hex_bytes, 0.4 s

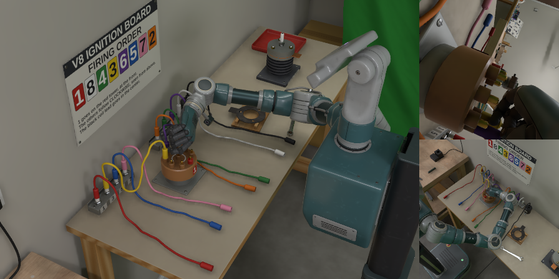R -132 1101 1283, -86 34 -39, 41 0 -91, 13, tips 17 28 106, 18 67 108, 6 44 70, -10 40 61, -22 40 55. Base. Camera 1209, 0 64 77, 100 0 0

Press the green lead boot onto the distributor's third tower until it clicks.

80480E75F800800800DD97FE7FE80D8008008008007FF80F80180B82A80A802828800800800
